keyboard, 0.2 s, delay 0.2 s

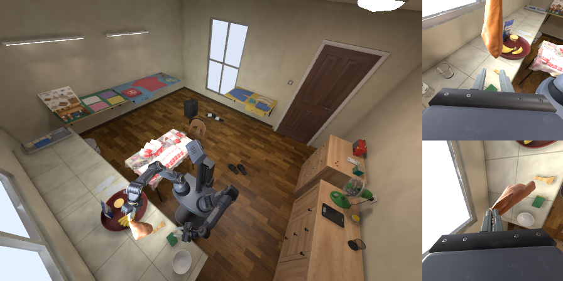R -410 1013 271, -20 85 -49, 47 53 71, 2. L -134 1196 236, -86 50 8, 10 0 100, 30. Base. Camera 1563, 7 71 70, 100 -10 0

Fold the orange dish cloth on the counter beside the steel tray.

R> x2
